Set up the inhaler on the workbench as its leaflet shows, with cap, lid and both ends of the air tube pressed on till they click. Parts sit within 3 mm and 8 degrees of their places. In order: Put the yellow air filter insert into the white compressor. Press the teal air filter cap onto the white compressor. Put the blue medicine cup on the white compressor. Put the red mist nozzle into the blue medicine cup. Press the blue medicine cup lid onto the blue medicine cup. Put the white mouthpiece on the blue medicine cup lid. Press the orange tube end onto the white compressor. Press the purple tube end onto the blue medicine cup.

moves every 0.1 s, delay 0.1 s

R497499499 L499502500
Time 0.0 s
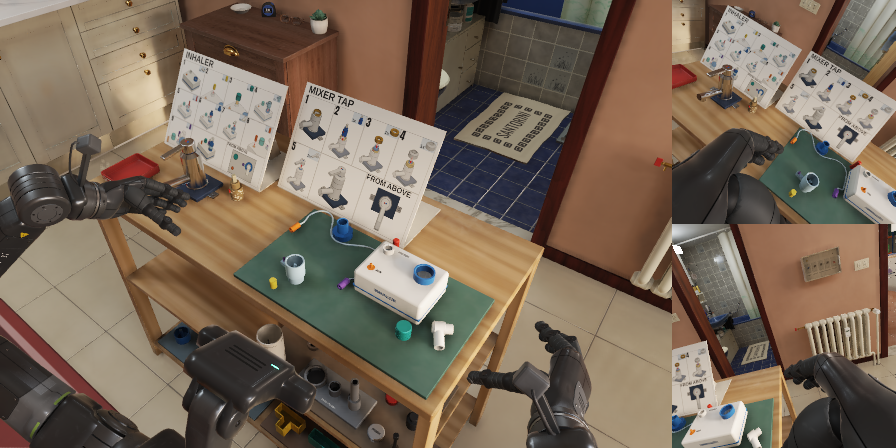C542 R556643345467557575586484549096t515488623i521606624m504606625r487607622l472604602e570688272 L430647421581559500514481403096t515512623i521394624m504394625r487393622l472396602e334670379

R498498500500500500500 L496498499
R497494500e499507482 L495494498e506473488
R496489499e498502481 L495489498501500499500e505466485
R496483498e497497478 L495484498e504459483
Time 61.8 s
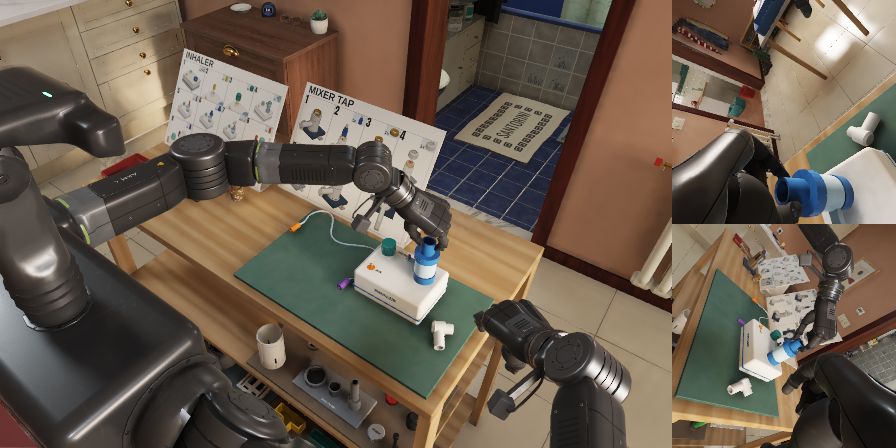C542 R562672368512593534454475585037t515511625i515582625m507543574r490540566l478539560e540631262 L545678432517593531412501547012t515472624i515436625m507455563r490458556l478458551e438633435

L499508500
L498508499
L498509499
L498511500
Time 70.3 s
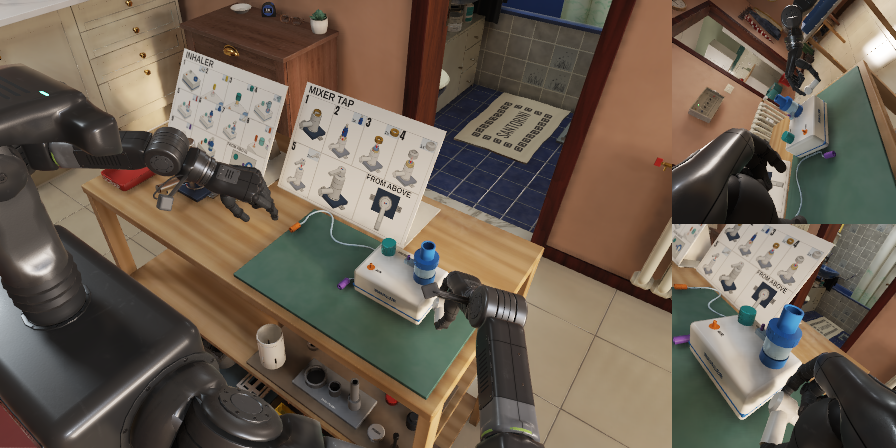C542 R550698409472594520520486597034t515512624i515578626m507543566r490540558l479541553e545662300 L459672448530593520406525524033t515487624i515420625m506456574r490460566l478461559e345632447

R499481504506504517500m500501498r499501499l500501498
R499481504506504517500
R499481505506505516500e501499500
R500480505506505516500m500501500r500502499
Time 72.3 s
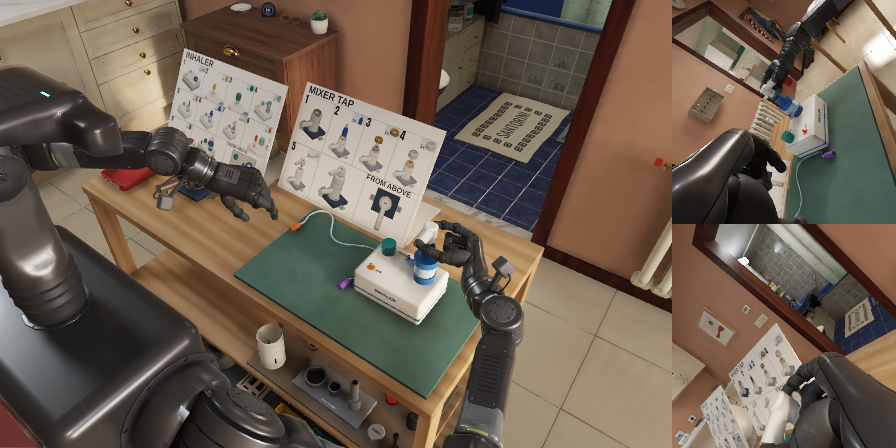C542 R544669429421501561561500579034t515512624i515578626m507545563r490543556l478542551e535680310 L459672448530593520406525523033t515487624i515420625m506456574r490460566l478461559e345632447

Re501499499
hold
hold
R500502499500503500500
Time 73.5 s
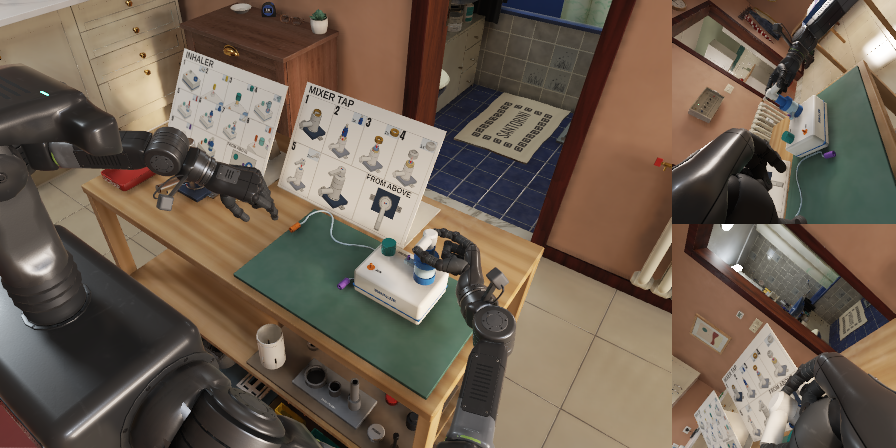C542 R544673429424499565565501576034t515512624i515578626m507545563r490543556l478542551e532683309 L459672448530593520406525524033t515487624i515420625m506456574r490460566l478461559e345632447

R500505499
hold
R500502500
hold
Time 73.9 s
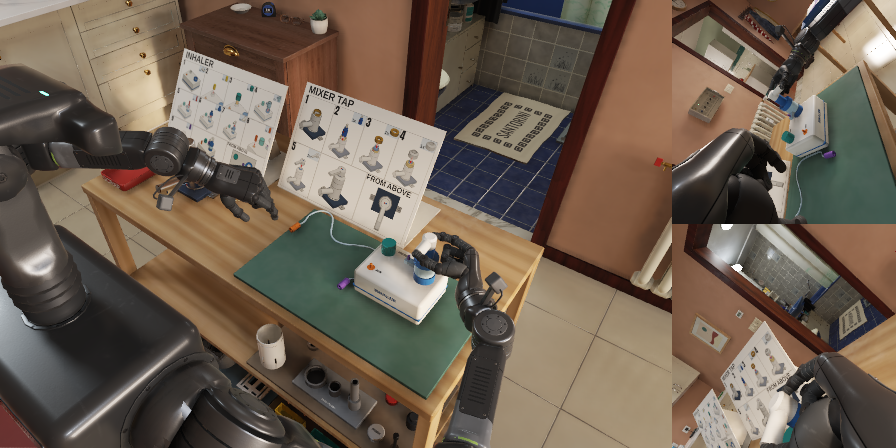C542 R544675429424499565565501576034t515512624i515578626m507545563r490543556l478542551e531684309 L459672448530593520406525524033t515487624i515420625m506456574r490460566l478461559e345632447

hold
Rt501513499i501486498 L500502501499497499500t500497500i500503500
Rt500504500i500495500 L501504503498493498500t500495500i500505500
Rt500499500i500501500 L501505504498491498500i500505500
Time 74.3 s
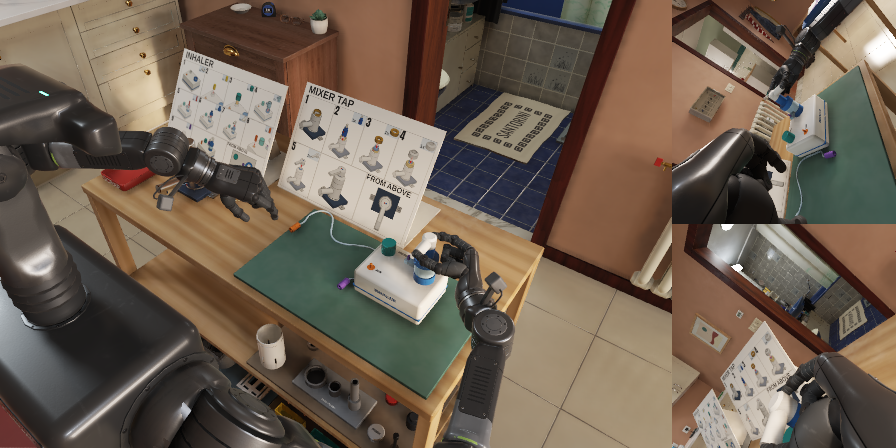C542 R544675429424499565565501576035t515512624i516578626m507545563r490543556l478542551e531684309 L459672448530593520406526522032t515486624i515421625m506456574r490460566l478461559e345632447

Rt500499500i500501500 L501505505498491498500t500496500i500504500
R500501499t500498500i500501500 L502506507497488497500t501493499i501508499m500500499
Rt500498500i500502500 L503509508496484496500t500499500i500501500m500500501
Rt500495500i500507500m500499502r500499501l500499501 L503510509495482496500t500496499i500505499m501500500
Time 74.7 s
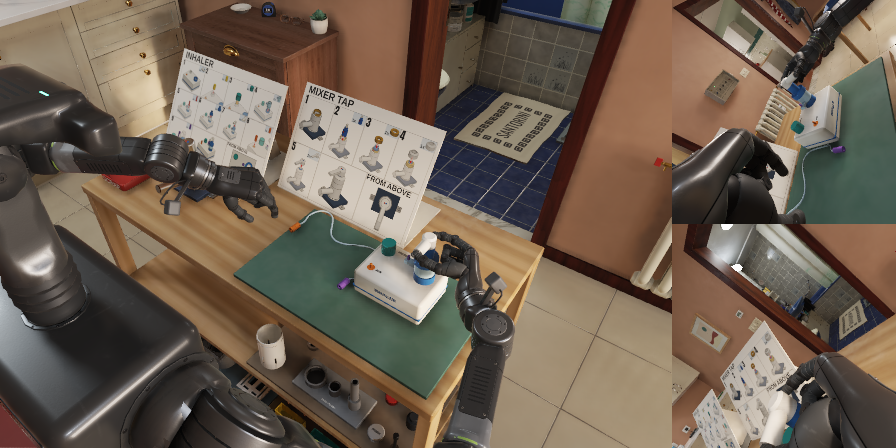C542 R544676429424499565565501576038t515510624i516580626m507545563r490543556l478542551e531684309 L460674451530593521405530507023t515480624i515428625m506456574r490460566l478461559e345634447

Rt500490500i500512500m500499505r500499502l501497503 L503509509495482496500t500501500i500498500m500500501
Rt500490500i500512500m500498507r500498506l500499504 L503508509496482496500i500498500e505507502
Rt500494500m500499507r500499504l500499503 L502509510496482496500t500502501
Rm500500505r500499506l500500505 L502509510495482496500
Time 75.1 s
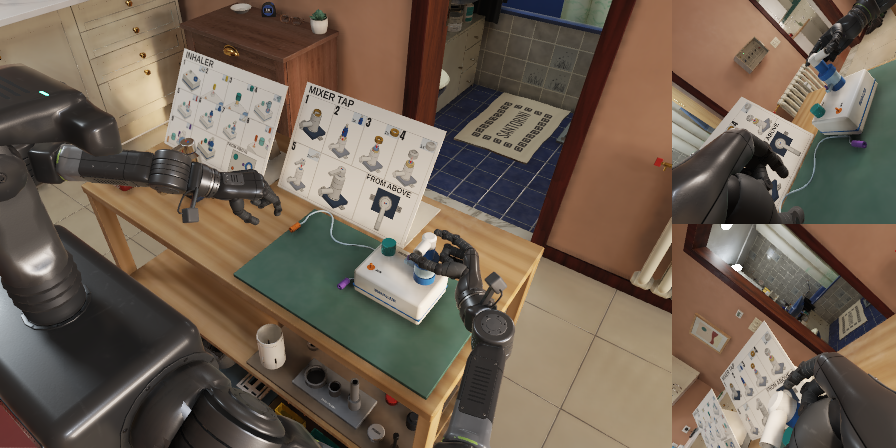C542 R544676429424499565565501576052t515501625i516592626m507544568r490542559l478540553e531684309 L461677455530593522408534479021t515478624i515428625m506456574r490460566l478461559e346638448

Rm500501503r500499505 L503509509495482496500
Rm500500502r500499503l501500504 L503509509496482496500
R501499498r500500502 L503509510496482496500
R508492490500499498500 L503509510496482496500
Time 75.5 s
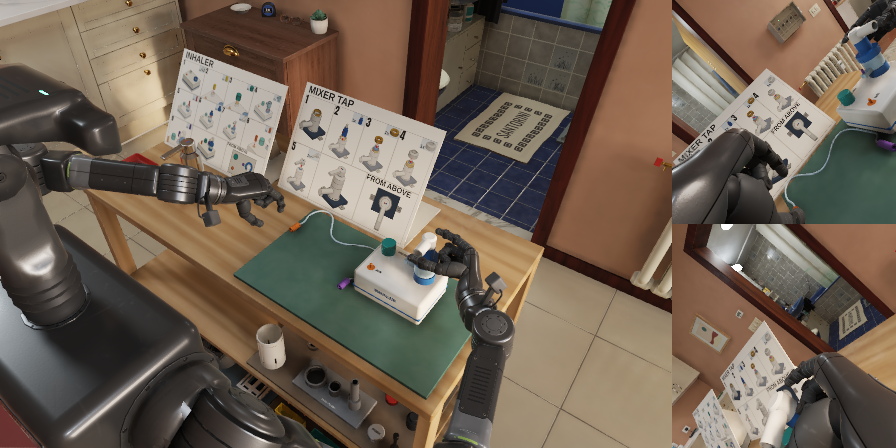C542 R544676429424499565565501576056t515498625i516595626m507544573r490540565l478539558e531684309 L463681460529593523420537453023t515480624i515427625m506456575r490460566l478461559e350644448

R515484482500498495500 L503509509495482496500
R514486479500497489500 L503509509495482496500
R509493480500495485500 L502509509496482496500e516508504
R506497481500494483500 L502509510496482496500
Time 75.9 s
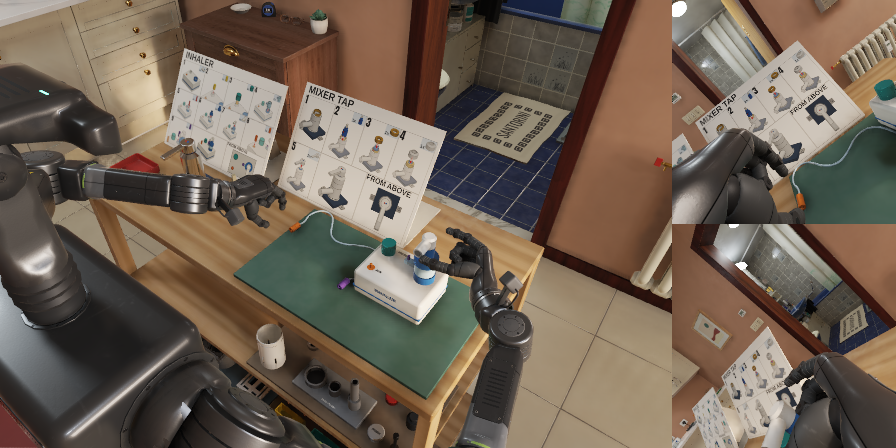C542 R549671423423506563563496578056t515499625i516595626m507543574r490540566l479539560e535680305 L464685464529593524438537431023t515479624i515427625m506456575r490460566l478461559e356650449

R504499482500494483500 L503509510496482496500
R503499482500494483500 L503509510496482496500
R504499482500495482500 L502509509495482496500
R504498481500495482500e508486489 L502508510495482496500
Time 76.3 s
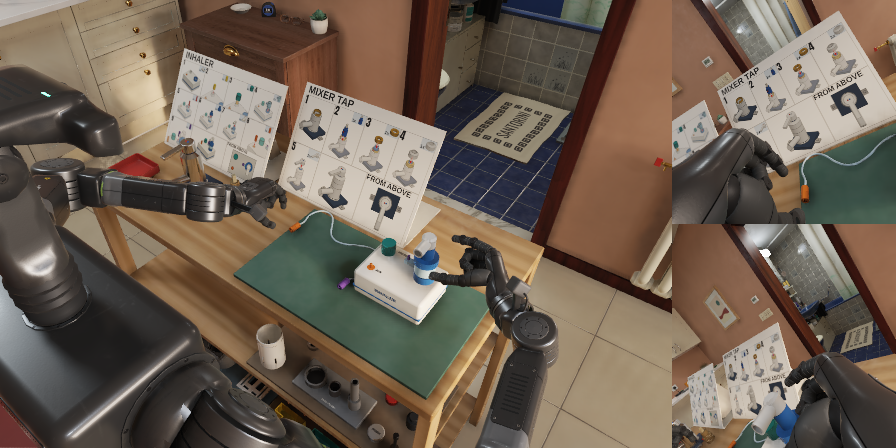C542 R551671415421526556553481583056t515499625i516595626m507543574r490540566l479539560e537676302 L465688469528593525461535415023t515479624i515427625m506456575r490460566l478461559e364655450

R503499481500494483500e508486489 L503509510496483496500
R503499482500494483500 L502509510496483496500
R502500482500494482500 L502509510495482496500
R502498482500494483500 L502508510495482496500
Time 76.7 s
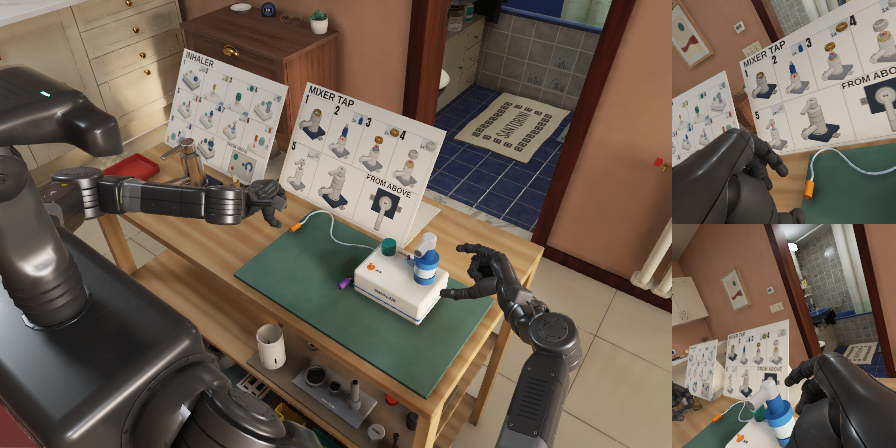C542 R553671407427546550540469586056t515499625i516595626m507543574r490540566l479539560e540672297 L467692473527593526486530406023t515479624i515427625m506456575r490460566l478461559e372660450

R503499482500494483500 L502509510496482496500e521505499
R503499482500494483500 L502509510496482496500e521504499
R502499482500494483500 L503509510495482496500
R501500482500494483500 L502510510495483496500
